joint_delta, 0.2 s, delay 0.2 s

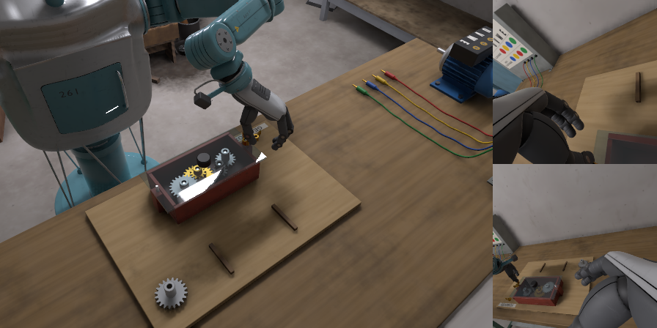R joints 100 62 -20 117 -69 91 -92, 436 -204 294, -12 82 -56, 98 0 -21, 96, tips 15 -12 123, 21 106 124, 4 106 125. L joints 129 35 -97 95 71 -104 103, 625 232 91, 0 0 -100, -66 -75 0, 31, tips 15 -25 124, 24 -71 125, 6 -71 125. Torso joints 126. Camera 1074 -132 655, -55 39 -74, 56 83 3

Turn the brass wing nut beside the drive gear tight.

R497501501501500499499500 L502485495499508499516504t503504500i500500500m500500500
